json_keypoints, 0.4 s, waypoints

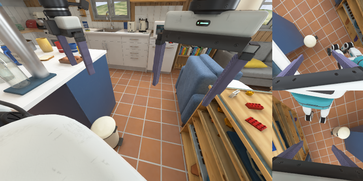R 365 71 268, 0 0 -100, 0 100 0, 128. L 288 449 257, 0 0 -100, 0 -100 0, 128. Base. Camera 137 50 432, 61 45 -65, 59 -80 0
{"right": {"points": [364.6, 71.0, 387.8, 364.8, -3.0, 267.8, 364.7, 145.0, 267.8]}, "left": {"points": [287.6, 449.4, 377.1, 288.2, 375.4, 257.1, 287.8, 523.4, 257.1]}, "base": [0.0, 0.0, 0.000]}

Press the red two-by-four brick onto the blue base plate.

{"right": {"points": [365.6, 70.4, 387.4, 365.7, -3.5, 267.3, 365.6, 144.5, 267.5]}, "left": {"points": [288.4, 449.1, 377.1, 288.8, 375.2, 257.0, 288.4, 523.2, 257.1]}, "base": [59.4, 0.0, 0.001]}
